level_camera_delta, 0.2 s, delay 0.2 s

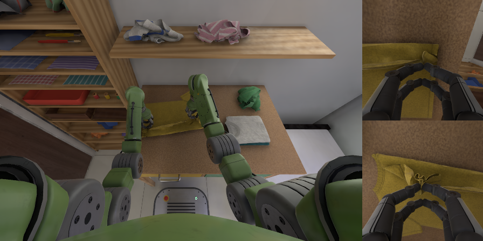R 78 666 468, 0 100 1, -92 0 -38, 0, tips 19 -9 144, 18 6 143, -18 5 142, -18 -5 142. L -212 696 414, 1 100 -3, -99 0 -12, 0, tips 18 9 145, 18 -5 143, -18 -5 143, -18 5 143. Base. Head 0 57. Camera 1548, 0 84 54, 100 0 0

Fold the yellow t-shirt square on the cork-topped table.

R496534525495493499500t500519489i500475485m500476485r500524485 L498517513495500500500t500480489i500525485m500526484r500474484 B500500500
